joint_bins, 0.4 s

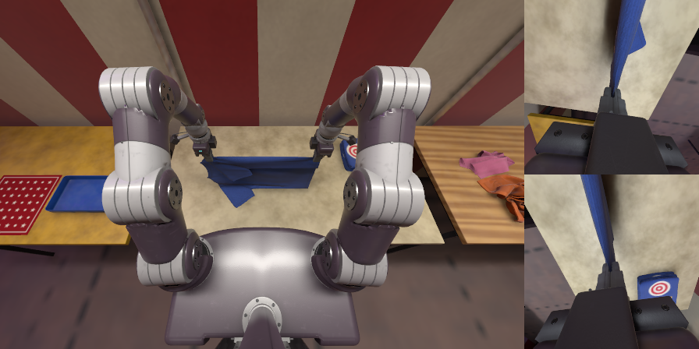R joints 5 29 18 100 0 32 -94, 456 -220 271, 1 0 -100, 100 0 1, 4. L joints 4 30 18 98 0 34 -94, 458 214 270, -1 0 -100, -100 -1 1, 4. Torso joints 857. Base. Head 0 60. Camera 10 0 916, 50 0 -87, 0 -100 0

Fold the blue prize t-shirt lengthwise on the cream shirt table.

129 112 128 140 128 131 127 2 129 113 128 140 128 131 127 0 128 128 128 128 128 128
